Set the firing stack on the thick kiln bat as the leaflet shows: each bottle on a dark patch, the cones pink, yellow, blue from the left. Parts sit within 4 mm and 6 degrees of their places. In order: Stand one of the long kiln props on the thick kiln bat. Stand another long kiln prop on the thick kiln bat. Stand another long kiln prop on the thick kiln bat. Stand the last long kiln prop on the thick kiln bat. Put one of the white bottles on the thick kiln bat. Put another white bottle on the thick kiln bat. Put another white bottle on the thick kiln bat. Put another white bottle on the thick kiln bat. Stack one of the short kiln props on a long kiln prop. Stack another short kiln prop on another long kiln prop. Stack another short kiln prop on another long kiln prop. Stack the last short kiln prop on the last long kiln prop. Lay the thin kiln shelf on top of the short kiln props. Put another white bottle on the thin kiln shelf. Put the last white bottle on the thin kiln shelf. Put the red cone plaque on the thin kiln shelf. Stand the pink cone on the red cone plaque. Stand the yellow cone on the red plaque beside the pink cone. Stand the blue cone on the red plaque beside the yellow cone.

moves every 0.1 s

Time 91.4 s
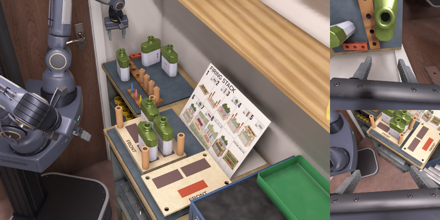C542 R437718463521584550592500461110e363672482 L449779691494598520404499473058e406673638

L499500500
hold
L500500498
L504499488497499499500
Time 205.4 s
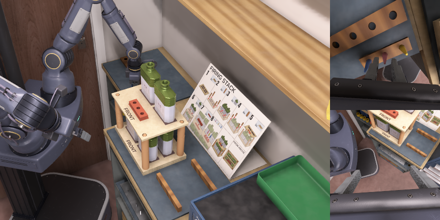C542 R437718463521584550592500461110e363672482 L475811623500600500495500400027e438682627

L499529500500500500500
L499520501
L499511501
hold
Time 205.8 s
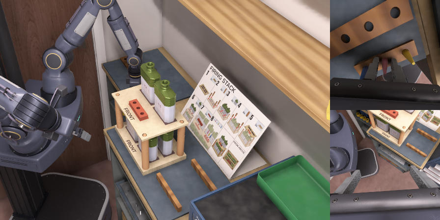C542 R437718463521584550592500461110e363672482 L475819623500600500495500400027e446687626

L499501500
hold
L499499500500500500497
hold
hold
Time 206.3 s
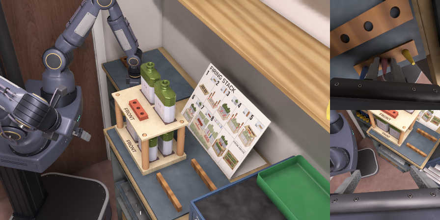C542 R437718463521584550592500461110e363672482 L475819623500600500495500400024e446687626

L500500501500500500497
hold
L499500500500500500497
hold
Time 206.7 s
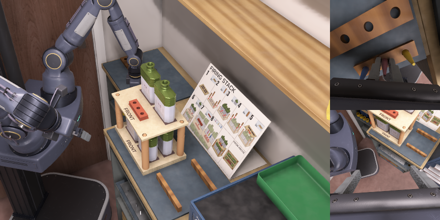C542 R437718463521584550592500461110e363672482 L475819623500600500495500400018e447688626

L499499500500500500497
hold
L499499501500500500497
hold
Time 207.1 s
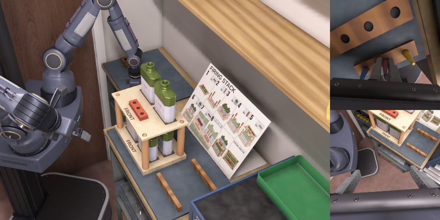C542 R437718463521584550592500461110e363672482 L475819623500600500495500400014e446687626

hold
hold
L500500500
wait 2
L499491500
L499480499
L499468496
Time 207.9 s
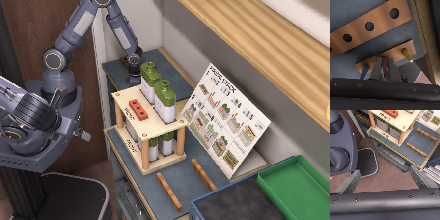C542 R437718463521584550592500462110e363672482 L476816623500600500495500400014e443685626

L499459491
L500454484
L500451479
L500450478
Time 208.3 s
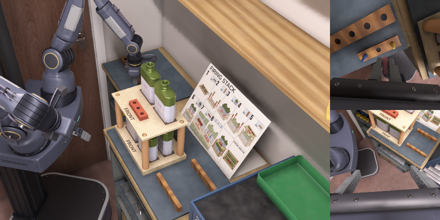C542 R437718463521584550592500462110e363672482 L476798618500600500495500400014e428676626

L500450477
L500450476
L500450476
L501450477
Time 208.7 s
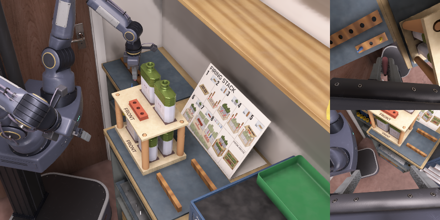C542 R437718463521584550592500462110e363672482 L476777608500600500495500400014e415672628

L500451477
L500451476
L501452474
L501455469
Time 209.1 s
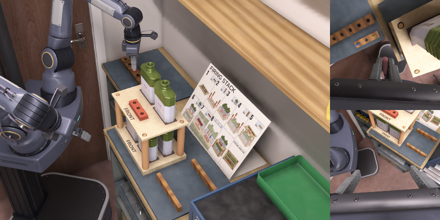C542 R437718463521584550592500462110e363672482 L476756597500600500495500400014e410671630

L501458464
L501463461
L501467458
L501479455
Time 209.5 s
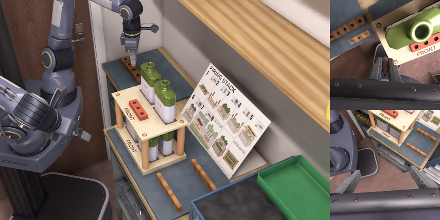C542 R437718463521584550592500461110e363672482 L477738582500600500495500400014e413670624

L501495455
L501516458
L501534464
L500542469e515503474
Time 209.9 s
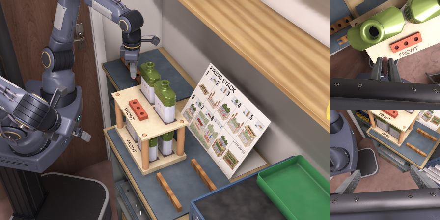C542 R437718463521584550592500461110e363672482 L478742561500600501495501400014e421671613

L500543473
L500537482
L500529492
L500515498
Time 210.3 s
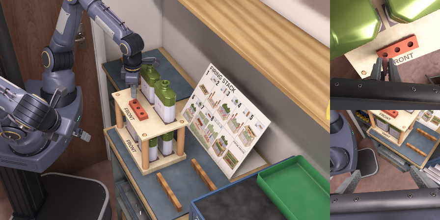C542 R437718462521584550592500461110e363672482 L478757553500600501495501400014e426673605

L499504501
hold
L499499501
L499500501
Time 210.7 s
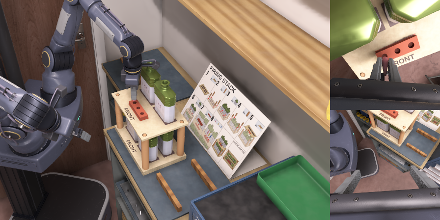C542 R437718463521584550592500461110e363672482 L478759552500600500495500400014e427673605

L499505502
L499510502500500501500
L499511502
L499509502
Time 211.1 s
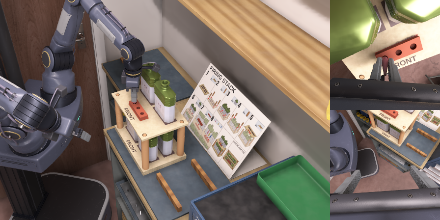C542 R437718463521584550592500461110e363672482 L478763553499600500495500400014e428674604

L499508501
L499508501
hold
L500501501
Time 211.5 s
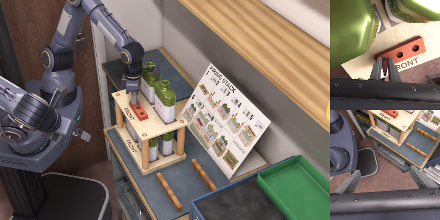C542 R437718463521584550592500461110e363672482 L478766553499600500495500400014e429674603

hold
hold
L499501501499500500509
hold
hold
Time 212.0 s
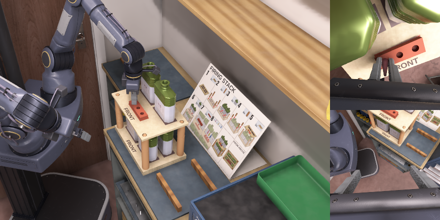C542 R437718463521584550592500462110e363672482 L478766553499600499495499400014e429674603

hold
hold
hold
L499491502
L499476502
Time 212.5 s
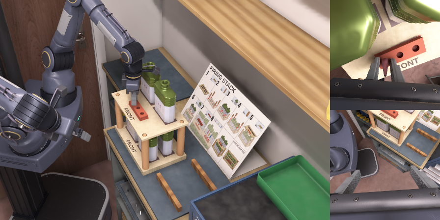C542 R437718463521584550592500461110e363672482 L478765553499600500495500400023e428674604

L496462504
L491455510
L483464522
L475484535
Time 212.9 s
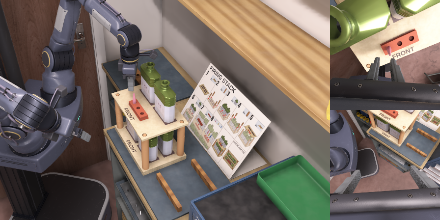C542 R437718462521584550592500462110e363672482 L475749557499600499495499400023e421671612

L474505544
L478518547
L485524548501499499504
L492527548
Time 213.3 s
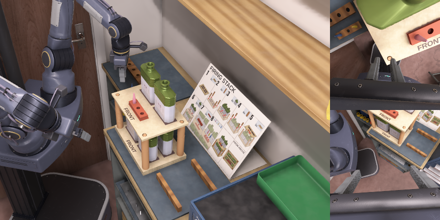C542 R437718463521584550592500462110e363672482 L466755577500600500495500400023e410670626

L499530546500500500500
L505535541
L510539535
L513543531
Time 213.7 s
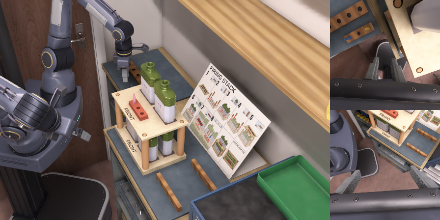C542 R437718463521584550592500461110e363672482 L468770594499600499495499400027e410671629

L515544528
L517544527
L520543526500500499500
L521543525
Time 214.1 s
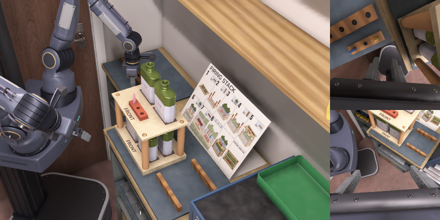C542 R437718463521584550592500461110e363672482 L475789606499600499495499400027e425674624

L518540520
L511532512
L505521506
L501508502
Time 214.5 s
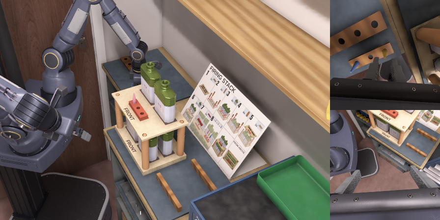C542 R437718463521584550592500461110e363672482 L481804612499600499495499400027e438680622

L500501500
hold
hold
L500512500501500499500
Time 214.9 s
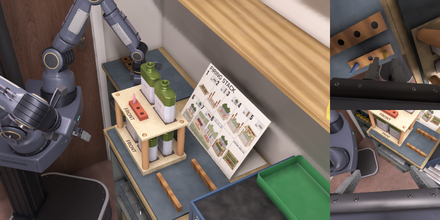C542 R437718463521584550592500462110e363672482 L481804612500600499495499400027e438681622

L500524500
L499530501
L499527501
L499520500
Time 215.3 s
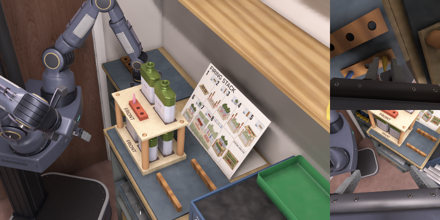C542 R437718463521584550592500461110e363672482 L481817612500600500495500400027e447687619

L499511500
hold
hold
L499499501500500500497
hold
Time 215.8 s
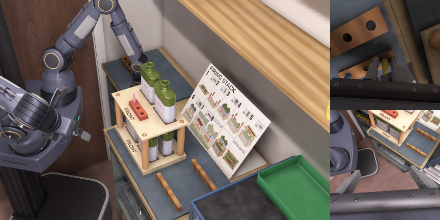C542 R437718463521584550592500461110e363672482 L481819612500600500495500400027e450688618

hold
hold
L499500500500500500497
hold
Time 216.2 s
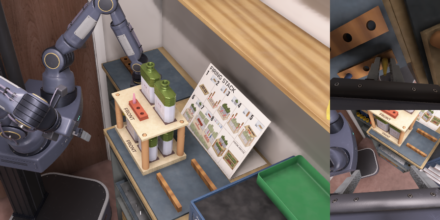C542 R437718463521584550592500461110e363672482 L481819612500600500495500400021e450688618

L500500500500500500497
hold
L499499500500500500497
hold
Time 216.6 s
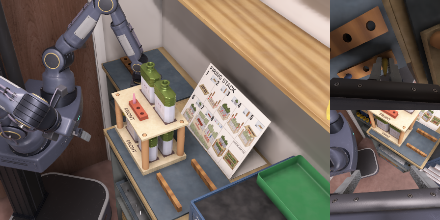C542 R437718463521584550592500461110e363672482 L481819612500600500495500400015e450689618

L499499501500500500497
hold
hold
hold
L499491500
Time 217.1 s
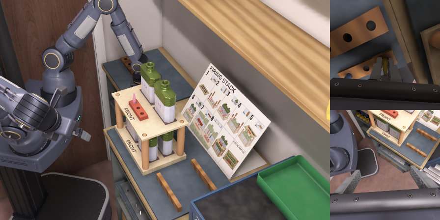C542 R437718463521584550592500461110e363672482 L481819612500600500495500400014e450688618

L498480499
L495467496500501499500
L492457492500502500500
L490451489500503500500
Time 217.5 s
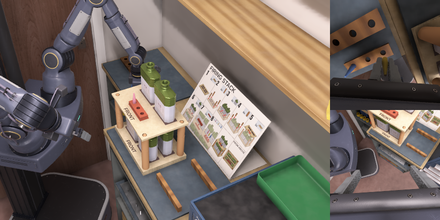C542 R437718463521584550592500462110e363672482 L480808611501600500494500400014e439680620

L488448486500503500500
L487447484500504500500
L487447482500504501500
L486451478500505501500
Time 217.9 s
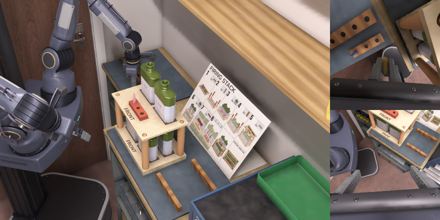C542 R437718463521584550592500462110e363672482 L475783603501600500488500401014e420672625

L484453474500506501500
L485454471500506500500
L487454468500507500500
L489459463500508501500
